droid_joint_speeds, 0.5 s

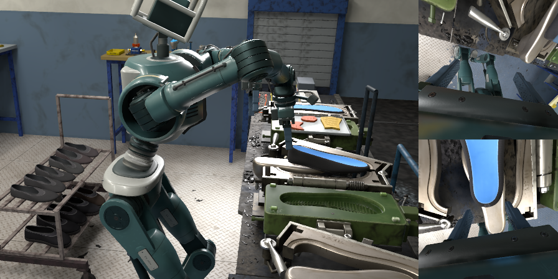R joints 122 13 -114 102 -71 68 -100, 429 -7 251, 16 0 -99, 1 -100 0, 66. L joints 89 85 -74 136 114 -79 61, 307 230 272, 6 -42 -91, 14 -89 42, 110. Torso joints 379. Base. Camera 359 -1322 743, -13 93 -36, 99 14 2

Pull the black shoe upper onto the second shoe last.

[-0.14, -0.03, -0.11, 0.05, -0.20, -0.16, 0.12, 0.78, 0.00, 0.00, 0.00, 0.00, 0.00, 0.00, 0.00, 0.00, 0.000, 0.000, 0.000, 0.000]
